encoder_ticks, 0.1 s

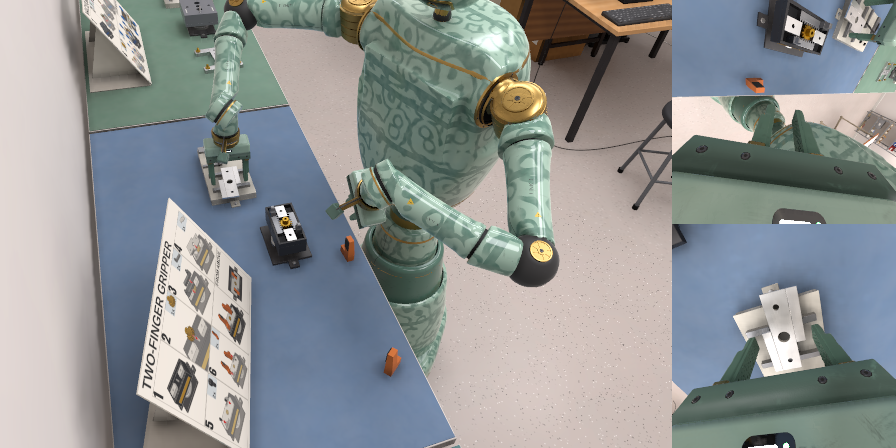R joints 84 58 -109 107 -126 76 -36, 412 -302 49, 1 1 -100, 92 -38 1, 74. L joints 64 49 -65 126 122 -89 -104, 328 92 201, -19 -53 -82, -28 -78 57, 25. Torso joints 396. Base. Camera 948 716 1040, -47 -52 -71, -78 62 7
3009,2711,803,3269,611,2914,1644,74,2776,2611,1303,3480,3438,1040,867,25,396,0,0,2048

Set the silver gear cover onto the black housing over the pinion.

3000,2706,802,3259,610,2904,1640,74,2776,2611,1303,3480,3438,1040,867,25,396,0,0,2048
